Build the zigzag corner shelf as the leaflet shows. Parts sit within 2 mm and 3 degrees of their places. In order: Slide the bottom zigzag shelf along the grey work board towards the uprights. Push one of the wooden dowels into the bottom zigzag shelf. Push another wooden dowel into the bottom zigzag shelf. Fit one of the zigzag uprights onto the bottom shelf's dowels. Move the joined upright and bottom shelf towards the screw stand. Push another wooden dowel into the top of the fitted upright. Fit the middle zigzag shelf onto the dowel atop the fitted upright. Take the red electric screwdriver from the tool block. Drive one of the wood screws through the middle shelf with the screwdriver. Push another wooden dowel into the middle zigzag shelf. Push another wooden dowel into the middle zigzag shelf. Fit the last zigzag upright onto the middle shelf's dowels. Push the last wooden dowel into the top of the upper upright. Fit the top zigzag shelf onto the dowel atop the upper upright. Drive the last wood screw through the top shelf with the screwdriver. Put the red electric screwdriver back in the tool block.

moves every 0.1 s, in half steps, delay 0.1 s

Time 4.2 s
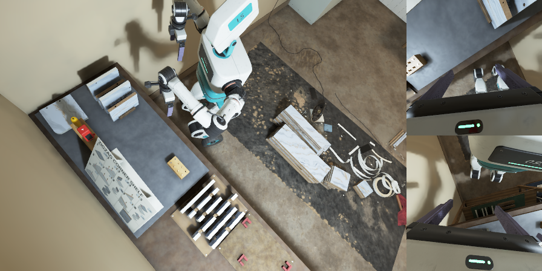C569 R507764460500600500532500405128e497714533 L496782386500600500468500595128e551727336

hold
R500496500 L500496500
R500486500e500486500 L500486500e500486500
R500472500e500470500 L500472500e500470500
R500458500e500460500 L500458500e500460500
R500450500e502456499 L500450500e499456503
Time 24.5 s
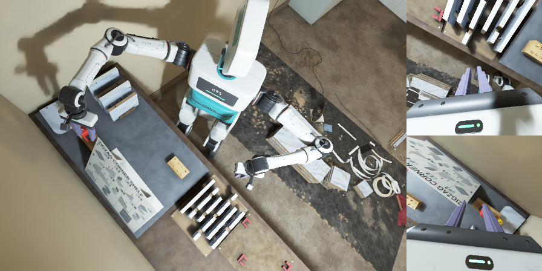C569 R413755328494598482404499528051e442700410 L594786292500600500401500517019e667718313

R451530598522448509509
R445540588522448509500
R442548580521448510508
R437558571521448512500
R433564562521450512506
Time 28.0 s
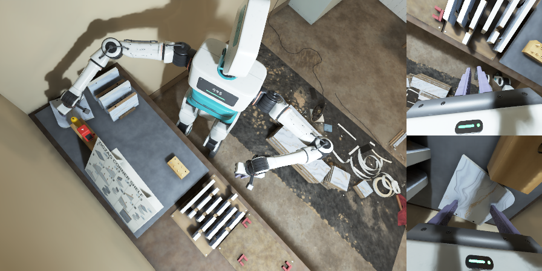C569 R367820387468592523442500419099e434730424 L595786292500600500401500517019e667718313

R529516522499518498500
R519516515499512498500
hold
hold
R503488505
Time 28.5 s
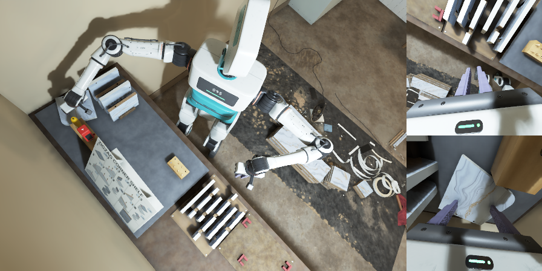C569 R371820390470592526434500425099e434729427 L595786292500600500401500517019e667718313

R506458504499502498496
R518424491497500499500
R537408480497496499487
R552408470499490498500
R563412464501488497492
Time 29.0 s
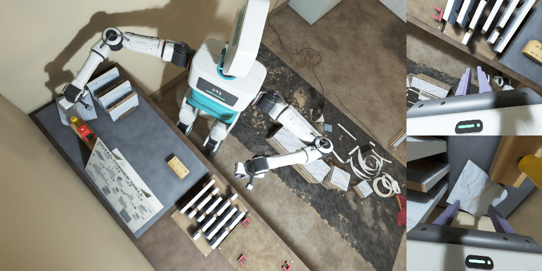C569 R377804387470592524436499424087e434725433 L594786292500600500401500517019e667718313

R569412459501488497500
R573410457501488497492
R576414455501488497500
R580422454501488497491
R585432451501488497500
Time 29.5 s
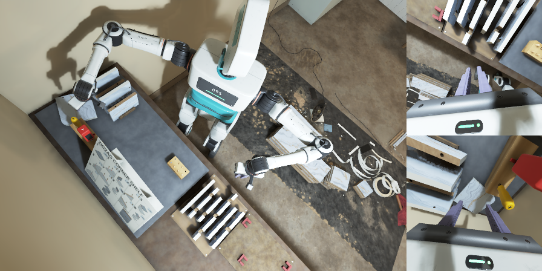C569 R396780376469593520445500416062e435719436 L594786292500600500401500517019e667718313

R591440446501486497492e505462466
R595452444500486496500
R599462442498488496493
R600476441499488498500
R604486439501488497493
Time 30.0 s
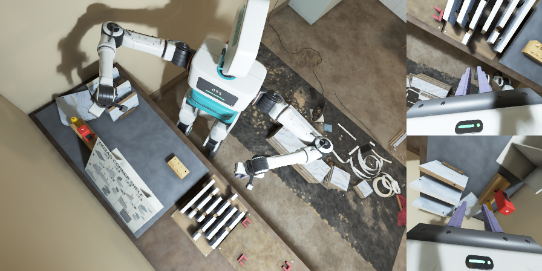C569 R422766361468593515456500410047e436710426 L594786292500600500401500517019e667718313

R606494439500488496500
R605498437498488496493e523472429
R603500438499486498500e528472426
R603500438499486498494e533476423
R604506439498488496500e537484421
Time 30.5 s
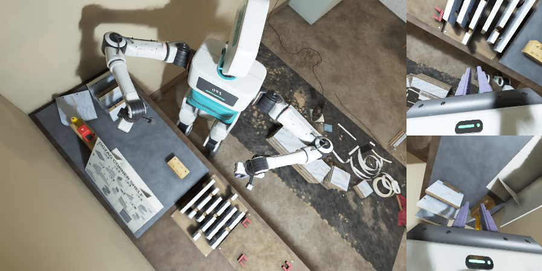C569 R451765344467594512468501405027e441703407 L594786292500600500401500517019e667718313

R604510439498488496495e541488421
R604520439498486496500e548494421
R599530439498486496500
R598540440498488496500
R593550445499488498497
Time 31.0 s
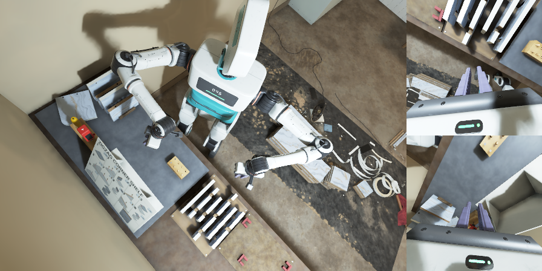C569 R479770327469595507479501402022e454701385 L594786292500600500401500517019e667718313

R590560447499486498500
R586568448496486497500
R582572450496488497500
R579574452498488496500
R571576458499488498500
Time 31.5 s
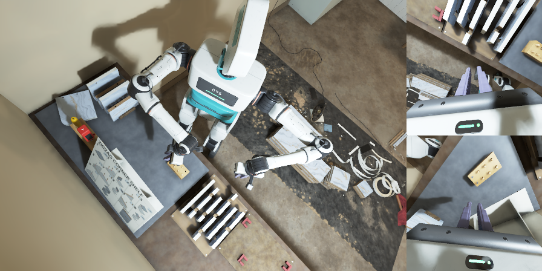C569 R503788313470595503491501400019e470709365 L594786292500600500401500517019e667718313

R556576465497490499500
R534564479
R512548492
R501526497
hold
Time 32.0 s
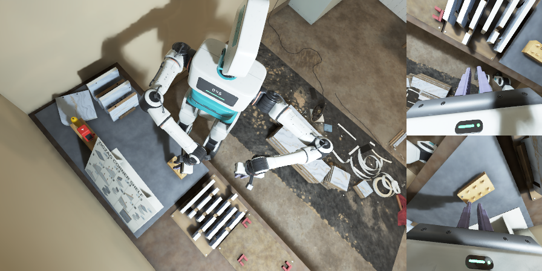C569 R514804307470595501496500400019e482720356 L594786292500600500401500517019e667718313

hold
hold
hold
R499516503500498500500e500500500
R500534504
R502538504502498499500
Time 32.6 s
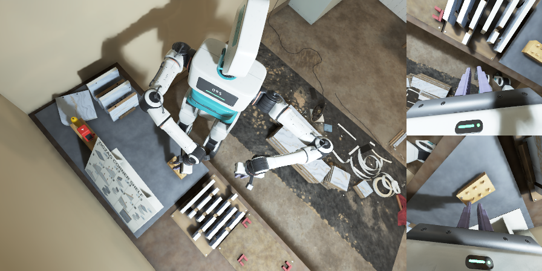C569 R513807307470595500497500400019e481720356 L594786292500600500401500517019e667718313

R500532500
R500526500
R500522500
R500514500
hold
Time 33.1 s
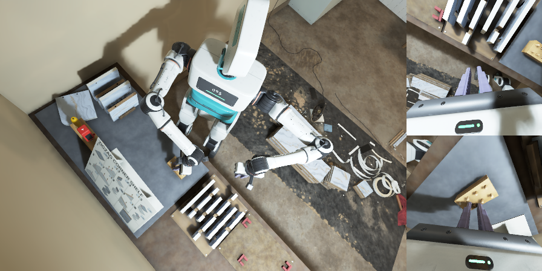C569 R513815307471596501498500400019e482725355 L594786292500600500401500517019e667718313

hold
R500500500500500500481
hold
hold
hold
hold
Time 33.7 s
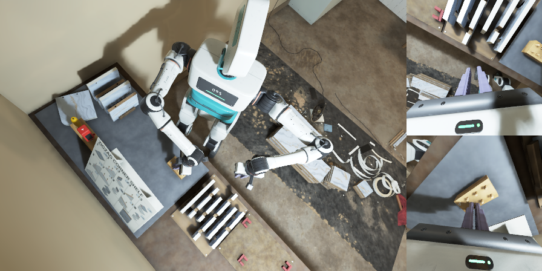C569 R513815307471596501498500400006e482725355 L594786292500600500401500517019e667718313

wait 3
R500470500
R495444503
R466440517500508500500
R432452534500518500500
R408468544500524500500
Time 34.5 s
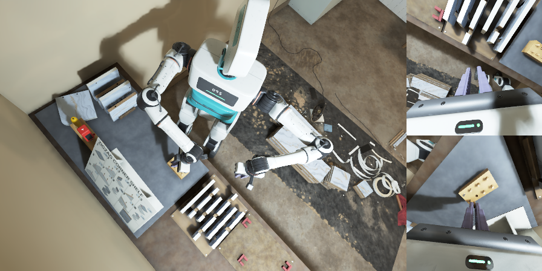C569 R508805309470596501494500400006e479720358 L595786292500600500401500517019e667718313

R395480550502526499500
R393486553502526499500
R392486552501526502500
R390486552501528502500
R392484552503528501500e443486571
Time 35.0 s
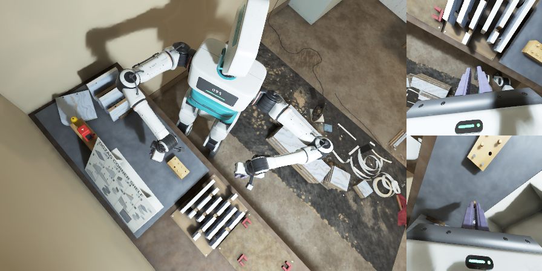C569 R480799323472596508470500405000e457715374 L594786292500600500401500517019e667718313

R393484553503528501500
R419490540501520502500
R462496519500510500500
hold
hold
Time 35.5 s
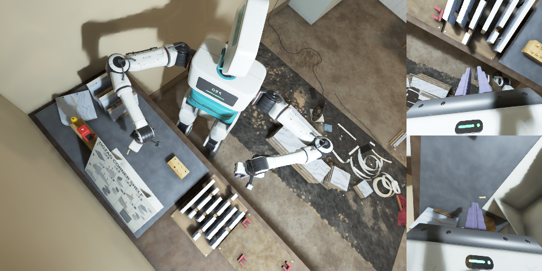C569 R460796333475596514453500412000e446713389 L594786292500600500401500517019e667718313

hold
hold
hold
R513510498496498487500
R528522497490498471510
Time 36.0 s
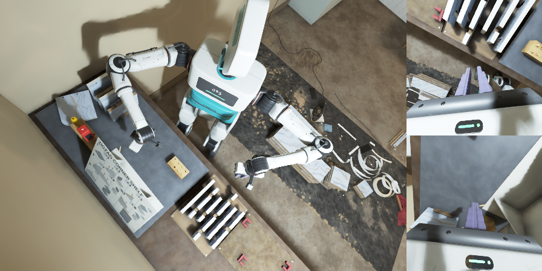C569 R461797333475596513454500411000e446713389 L594786292500600500401500517019e667718313

R538530497486498458507
R547530492482498451508
R551526490478500446500
R553520489475506445500
R547514486472512449503
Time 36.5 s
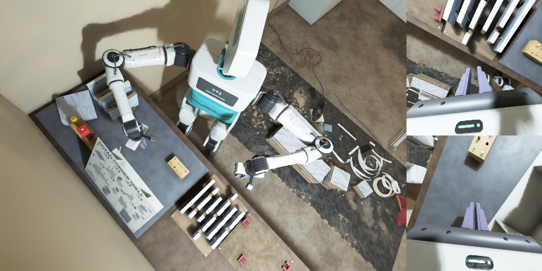C569 R472804331518598497455505411006e438723401 L594786292500600500401500517019e667718313

R540506482472516452505
R534498479471520454500
R527494478471526456503
R514492475471532459500e494526565
R503490474471536463500
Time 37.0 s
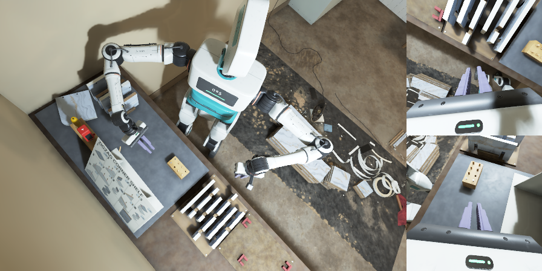C569 R482804326553577465441504420014e434735420 L594786292500600500401500517019e667718313

R489488474471540470500
R479490475475546472504
R465492479478550478500
R455496482480552483500
R445502489483554488500
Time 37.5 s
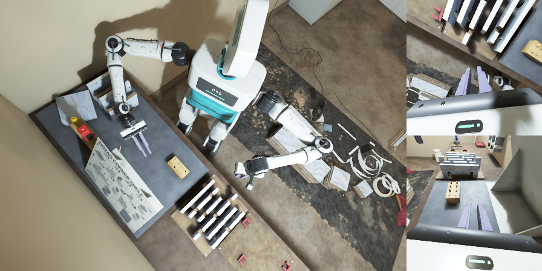C569 R476802319546551427414507450018e435740436 L594786292500600500401500517019e667718313

R442508495489556492500
R445508501494550496500
R449506505496542500500
R450514511498540501500e500494500
R443518520504546503500
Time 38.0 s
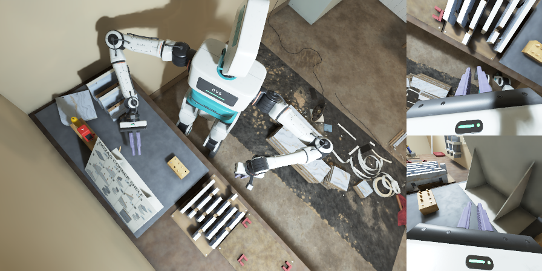C569 R462804319511543410401509492018e435736441 L594786292500600500401500517019e667718313

R432524529507552505500
R432528538511554508500
R438532542513550509500e498516483
R456538533511534508500e499520476
R476540519504518504500
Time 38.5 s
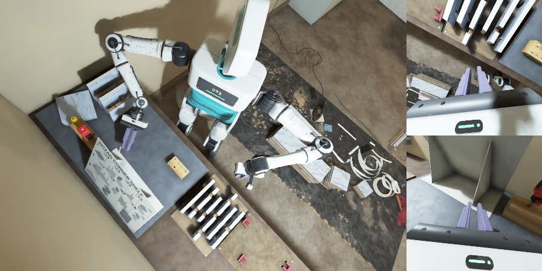C569 R445811329468549419407502538018e435737439 L594786292500600500401500517019e667718313

R489526505501508502500
R498508501
hold
hold
hold
R487508504504500498507
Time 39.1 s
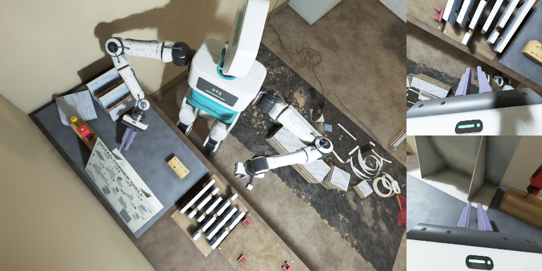C569 R443816330463550421409500542018e434740435 L594786292500600500401500517019e667718313

R473514509505498497511
R470514511505498497500
R476512510505498497500
R487508504
hold
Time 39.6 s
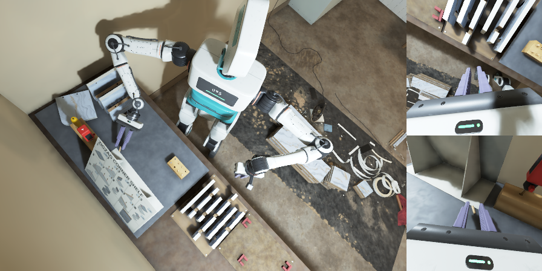C569 R437819332465554423409500541029e435738439 L594786292500600500401500517019e667718313

R500500500
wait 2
R500512500500500500497
R501522497
R501522497
R502516499
